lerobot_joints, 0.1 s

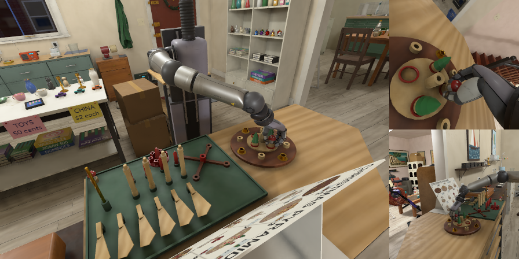R joints 93 0 69 56 -51 -43 -42, 540 179 52, 1 -1 -100, 13 99 0, 18, tips 13 22 104, 18 53 105, 4 52 106, -11 46 102. Torso joints 747. Base. Camera 1015 -211 485, -82 17 -54, 25 97 -7
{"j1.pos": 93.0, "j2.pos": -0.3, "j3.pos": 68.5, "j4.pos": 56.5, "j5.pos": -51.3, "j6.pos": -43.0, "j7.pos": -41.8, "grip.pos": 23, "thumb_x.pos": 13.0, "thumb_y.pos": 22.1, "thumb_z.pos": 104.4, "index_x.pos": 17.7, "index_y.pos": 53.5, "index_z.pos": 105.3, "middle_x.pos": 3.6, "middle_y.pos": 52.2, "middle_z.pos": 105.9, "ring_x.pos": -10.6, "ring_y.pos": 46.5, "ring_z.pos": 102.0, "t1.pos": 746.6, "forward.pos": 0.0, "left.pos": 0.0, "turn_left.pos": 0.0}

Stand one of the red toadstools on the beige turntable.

{"j1.pos": 92.6, "j2.pos": -0.3, "j3.pos": 68.4, "j4.pos": 56.4, "j5.pos": -51.3, "j6.pos": -42.8, "j7.pos": -42.2, "grip.pos": 5, "thumb_x.pos": 13.6, "thumb_y.pos": 29.1, "thumb_z.pos": 102.6, "index_x.pos": 17.7, "index_y.pos": 50.2, "index_z.pos": 104.5, "middle_x.pos": 3.9, "middle_y.pos": 49.1, "middle_z.pos": 104.7, "ring_x.pos": -10.6, "ring_y.pos": 46.4, "ring_z.pos": 102.1, "t1.pos": 746.6, "forward.pos": 0.0, "left.pos": 0.2, "turn_left.pos": 0.0}
